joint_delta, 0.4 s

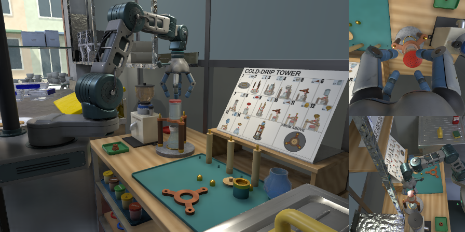R joints 30 -52 21 82 0 77 -29, 587 74 1038, 0 0 -100, 62 79 0, 67, tips 0 -43 157, 43 0 157, 0 43 157, -43 0 157. Torso joints 583. Base. Camera 19 -871 1192, 49 84 -23, 86 -50 0

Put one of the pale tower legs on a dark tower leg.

R554549514498498487423479t500511499i486500498m500486498r514500498 B500500500
